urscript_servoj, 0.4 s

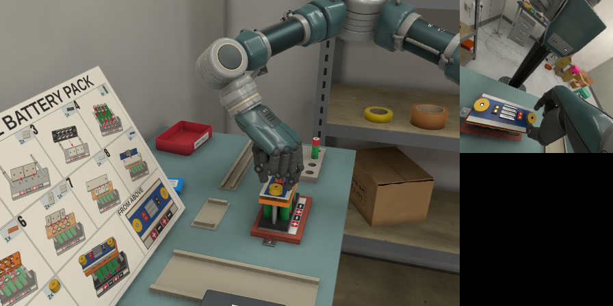R joints 109 26 -112 87 142 -93 -113, 450 -41 114, 0 -1 -100, -97 23 0, 19, tips 15 23 124, 15 71 125, 6 43 72, -10 41 62, -22 39 57. Torso joints 626. Base. Camera 289 666 517, 30 -85 -44, -94 -33 0
servoj([1.8971, 0.4518, -1.9504, 1.5195, 2.4713, -1.6193, -1.9789])
rq_move(204)
set_thumb([0.015, 0.023, 0.124])
set_index([0.015, 0.071, 0.125])
set_middle([0.006, 0.043, 0.072])
set_ring([-0.010, 0.041, 0.062])
set_little([-0.022, 0.039, 0.057])
set_torso([0.626])
set_base([0.000, 0.000, 0.0000])

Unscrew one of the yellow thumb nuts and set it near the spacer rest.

servoj([1.9722, 0.7237, -2.0051, 1.7954, 2.4397, -1.0620, -1.2183])
rq_move(203)
set_thumb([0.016, 0.023, 0.124])
set_middle([0.006, 0.044, 0.074])
set_ring([-0.010, 0.041, 0.066])
set_little([-0.021, 0.039, 0.059])
set_base([0.000, 0.000, 0.0001])
